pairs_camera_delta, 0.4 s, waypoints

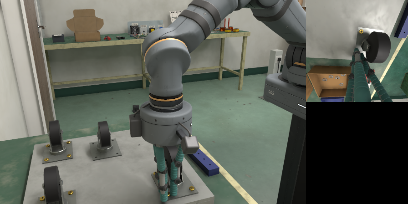R 29 193 582, 2 93 36, 39 -34 86, 16. Base. Camera 1215, -2 -93 -36

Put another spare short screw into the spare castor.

position x=+0 y=-24 z=-10 rotation rx=+0.1 ry=+0.0 rz=+0.0 | base forward=+0 left=+0 turn_left=+0.0
